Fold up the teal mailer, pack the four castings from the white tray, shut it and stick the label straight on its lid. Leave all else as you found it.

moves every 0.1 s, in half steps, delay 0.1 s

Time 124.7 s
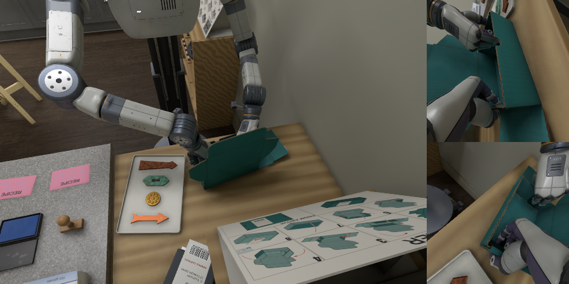C554 R488680357469594487588534534007t515532623i516565624m506543570r490540563l479540556e407599362 L538679363540582458569504572000t506460622i517450625m506455563r490458556l478458551e539638481

R499502498502500499500t504527489i504479492m500500497r500500497l501501498
R499502498503500497500t503527489i503481493m500500497l500500498
R499502498502500495500t503527489m500500497r500500497l500500498 Li504519492
Rt503528488i502486495m500500497r499501497l500500498
Rl500500498
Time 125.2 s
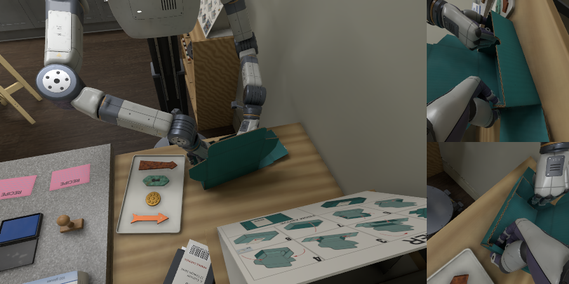C554 R487680356470595488588532535000t516534623i516557622m507543565r490542560l479540553e406599362 L538679364540582458569504572000t506460622i517450625m506455563r490458556l478458551e539638481

R500504500501502497500m500501498r500501498l500501498
Rr500501498
Rt504527488m500501498r500500498l500501499
hold
hold
hold
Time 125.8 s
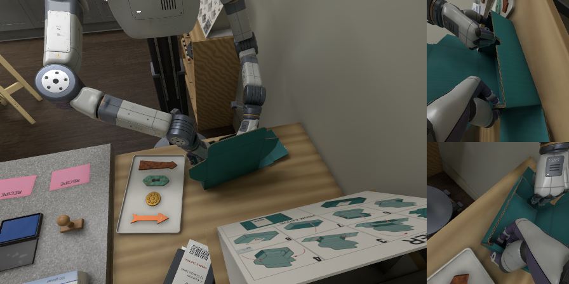C554 R487680356471595488588532535001t516536623i517557622m506546563r490543556l478542551e405599362 L538679364540582458569504572000t506460622i517450625m506455563r490458556l478458551e539638481

hold
Ri501488495
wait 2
R505504507502504499500 L503514503504504500500
R506504515502508499500i502489496e499498498 L508514503504508500500e517496499
R511504526501514497500 L510514504502512499500e533488501
R514504533501518497500t505527487 L515514505502516499500t507479492i503517493e544482501
R518504538501518497500 L518514506503518501500
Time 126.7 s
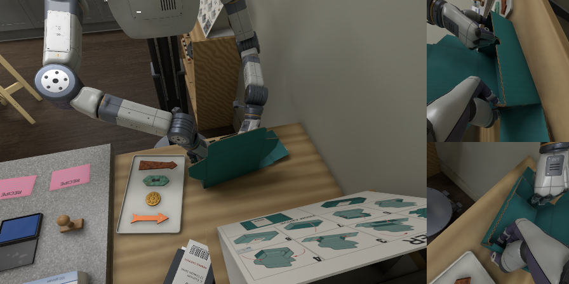C554 R487680358470595489590532531001t516536623i517556622m506546563r490543556l478542551e405599362 L539679364538582456572503569000t506460622i517450625m506455563r490458556l478458551e542637481

R520504537502518499500t505528487 L518514506504518500500
R517504530501516497500 L516514506504514500500
R514504522501512497500 L510512504503512501500
R510504513 L506512504t508478491
Rt505527488
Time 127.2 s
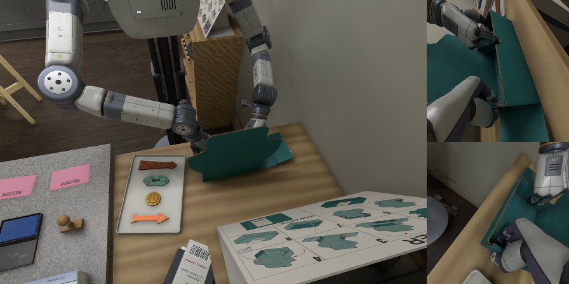C554 R490680365469595493593531519000t516536623i517556622m507546563r490543556l478541551e406601363 L542679365533582452580503560000t506460622i518450625m506455563r490458556l478458551e553632481

Rt505527487
Rt505528487
Ri501491497
R503508503
R503518501
R500524500
